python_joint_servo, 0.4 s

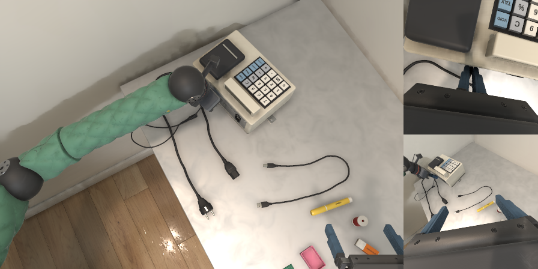R joints 58 101 -45 129 -94 48 25, 623 -521 282, 74 19 -64, 21 -98 -4, 110. L joints 69 8 -61 74 -126 85 19, 951 -155 54, 32 -24 -92, -60 -80 0, 8. Torso joints 544. Camera 528 -223 1005, 30 7 -95, 21 -98 0
right.servo_j([1.012, 1.770, -0.791, 2.254, -1.648, 0.846, 0.443])
right.gripper.move(0.110)
left.servo_j([1.206, 0.133, -1.059, 1.289, -2.206, 1.476, 0.324])
left.gripper.move(0.008)
torso.move(0.544)

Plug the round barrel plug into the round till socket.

right.servo_j([1.013, 1.770, -0.791, 2.256, -1.648, 0.846, 0.443])
left.servo_j([1.203, 0.134, -1.057, 1.291, -2.207, 1.470, 0.326])
left.gripper.move(0.024)
